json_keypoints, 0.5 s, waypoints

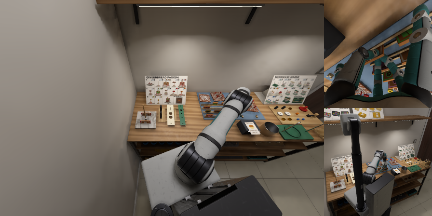R 349 -646 913, -9 -6 -99, 93 -35 -7, 4, tips 0 -9 146, 99 -32 140, 6 8 147, -6 8 147, -99 -32 140. Base. Camera 12 156 1761, 58 -21 -79, -35 -94 0
{"arm": {"points": [360.0, -639.4, 1032.1, 337.7, -642.1, 913.6, 359.8, -650.4, 912.0], "thumb": [0.0, -9.1, 146.2], "index": [98.8, -32.5, 140.2], "middle": [5.8, 8.1, 146.7], "ring": [-6.2, 8.2, 146.5], "little": [-98.8, -32.2, 140.2]}, "base": [0.0, 0.0, 0.000]}

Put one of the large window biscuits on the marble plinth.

{"arm": {"points": [365.9, -591.5, 1105.0, 345.6, -595.9, 986.4, 364.6, -602.0, 985.1], "thumb": [0.0, 9.3, 134.3], "index": [92.6, -30.2, 144.2], "middle": [-5.0, -6.3, 135.2], "ring": [4.0, -5.1, 135.8], "little": [-90.8, -29.7, 144.1]}}
